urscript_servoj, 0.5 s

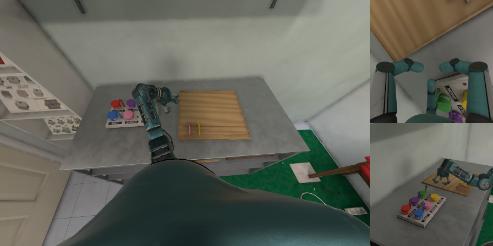R joints -11 37 82 -56 -95 -112, 625 -29 96, 23 -24 -94, -27 92 -30, 36, tips 0 -26 137, 23 13 136, -23 13 136. Torso joints 625. Base. Camera 99 -14 689, 53 -11 -84, -21 -98 0
servoj([-0.1912, 0.6529, 1.4365, -0.9789, -1.6600, -1.9509])
rq_move(193)
set_thumb([0.000, -0.026, 0.137])
set_index([0.023, 0.013, 0.136])
set_middle([-0.023, 0.013, 0.136])
set_torso([0.625])
set_base([0.000, 0.000, 0.0000])

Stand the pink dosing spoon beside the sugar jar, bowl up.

servoj([0.0824, 0.7164, 1.3427, -0.7072, -1.8935, -2.5205])
set_index([0.022, 0.013, 0.136])
set_middle([-0.022, 0.013, 0.136])
set_base([0.000, 0.000, -0.0001])
